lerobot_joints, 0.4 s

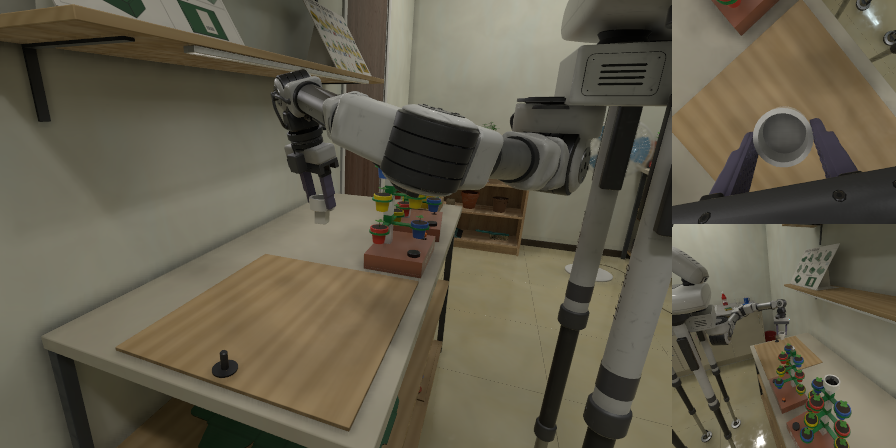R joints -69 96 77 110 65 96 73, 657 57 244, -12 -24 -96, -89 45 0, 53. Torso joints 643. Base. Camera 329 758 434, 37 -88 -30, -92 -39 1
{"j1.pos": -69.1, "j2.pos": 95.7, "j3.pos": 76.6, "j4.pos": 109.8, "j5.pos": 64.9, "j6.pos": 96.3, "j7.pos": 72.5, "grip.pos": 48, "t1.pos": 642.5, "forward.pos": 0.0, "left.pos": 0.0, "turn_left.pos": 0.0}

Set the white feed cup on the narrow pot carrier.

{"j1.pos": -60.2, "j2.pos": 101.0, "j3.pos": 71.7, "j4.pos": 112.2, "j5.pos": 58.5, "j6.pos": 94.5, "j7.pos": 60.1, "grip.pos": 46, "t1.pos": 642.5, "forward.pos": -0.2, "left.pos": -0.2, "turn_left.pos": 0.0}
